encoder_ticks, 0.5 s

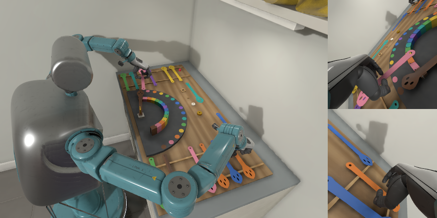R joints 112 64 -92 83 69 -62 40, 669 -447 37, 0 0 -100, 97 -26 0, 13, tips 17 27 107, 17 67 108, 6 43 74. L joints 130 59 -98 118 85 -63 35, 556 201 112, 0 0 -100, -88 47 0, 6, tips 18 -31 107, 18 -61 108, 6 -44 71. Torso joints 122. Base. Camera 139 -651 719, 41 62 -67, 83 -55 1
3323,2774,1001,2993,2830,1348,2500,13,17,27,107,17,67,108,6,43,74,3529,2718,933,3385,3011,1332,2442,6,18,-31,107,18,-61,108,6,-44,71,122,0,0,2048

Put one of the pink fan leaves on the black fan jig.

3323,2774,1001,2993,2830,1348,2500,13,17,27,107,17,67,108,6,43,74,3535,2593,948,3471,2983,1346,2568,4,18,-33,105,18,-59,107,6,-44,70,122,0,0,2048
